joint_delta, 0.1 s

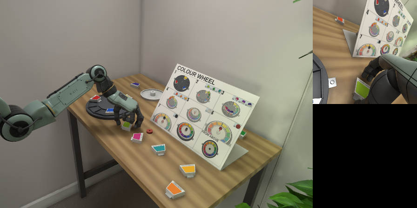R joints -7 24 87 -30 -88 51, 706 -10 27, 0 0 -100, 67 -75 0, 61, tips 19 16 149, 31 96 150, 8 97 150, -13 49 79. Torso joints 672. Base. Camera 188 -756 615, 60 65 -47, 75 -66 5

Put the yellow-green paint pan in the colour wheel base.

R500498497500505503482t500509500i500489500m500489500r500500500
